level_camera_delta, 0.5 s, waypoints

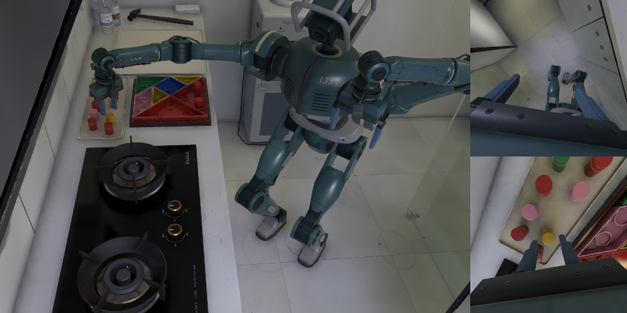R -401 949 1272, -7 100 6, 62 0 78, 41. L 363 727 911, 0 100 0, -79 0 62, 110. Base. Camera 1021, 4 67 74, 100 -6 0

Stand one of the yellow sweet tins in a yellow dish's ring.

R499531500500500501500 L500500500 B500500500
